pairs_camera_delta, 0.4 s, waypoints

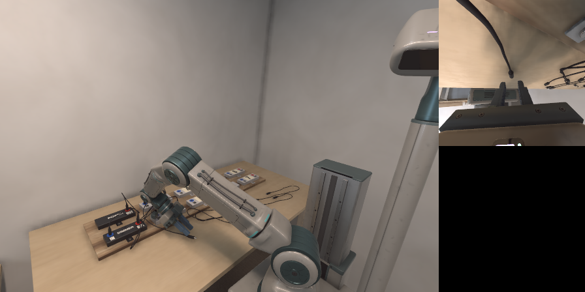R -132 355 881, 71 71 1, 27 -28 92, 26. Base. Camera 646, 4 -95 -30

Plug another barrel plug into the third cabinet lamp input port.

position x=+3 y=+24 z=+7 rotation rx=+0.0 ry=-0.5 rz=-0.2 | base forward=+0 left=+0 turn_left=+0.0
